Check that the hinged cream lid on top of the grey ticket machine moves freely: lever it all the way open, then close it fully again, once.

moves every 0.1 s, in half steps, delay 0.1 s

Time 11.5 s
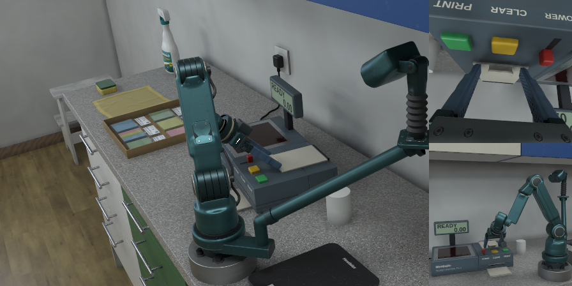C525 R512678594568571519473501596064

R490490497
R479480494
R463460489
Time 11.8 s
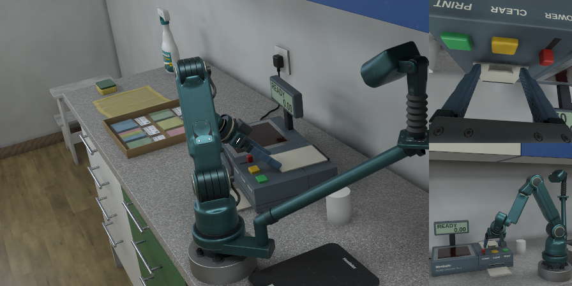C525 R512678594568571519473501596064

R451444486
R444424485
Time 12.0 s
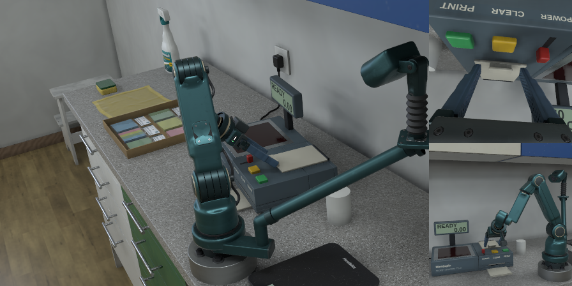C525 R510676593568571519472500596064

R446414483500500500500
R457418486
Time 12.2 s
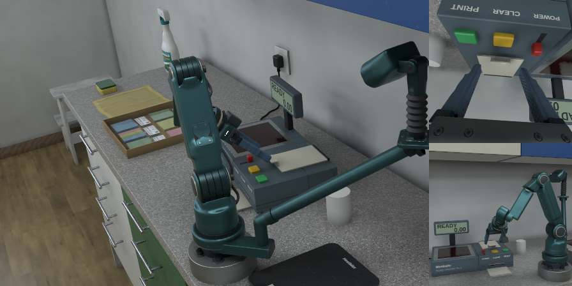C525 R505670592568571519472500596064

R467432489
R481456494
